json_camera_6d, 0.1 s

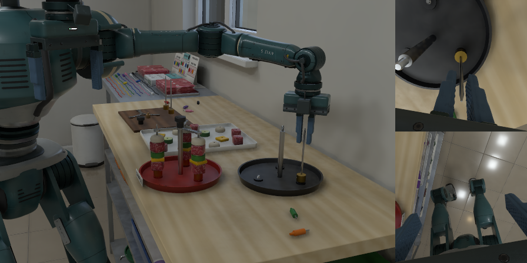R -233 -80 809, -1 95 30, -65 22 -72, 110. L 281 18 1166, 0 95 30, 91 12 -39, 14. Base. Camera 499, 0 -95 -30
{"right": {"position": [-0.233, -0.080, 0.809], "rotation": [0.758, 0.199, -0.621, -0.652, 0.223, -0.725], "gripper": 0.110}, "left": {"position": [0.281, 0.018, 1.166], "rotation": [0.409, -0.272, 0.871, 0.912, 0.119, -0.392], "gripper": 0.014}, "base": [0.000, 0.000, 0.000]}

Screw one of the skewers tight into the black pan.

{"right": {"position": [-0.233, -0.080, 0.808], "rotation": [0.758, 0.199, -0.621, -0.652, 0.223, -0.724], "gripper": 0.110}, "left": {"position": [0.281, 0.018, 1.165], "rotation": [-0.057, -0.297, 0.953, 0.998, -0.015, 0.055], "gripper": 0.014}, "base": [0.000, 0.000, 0.000]}
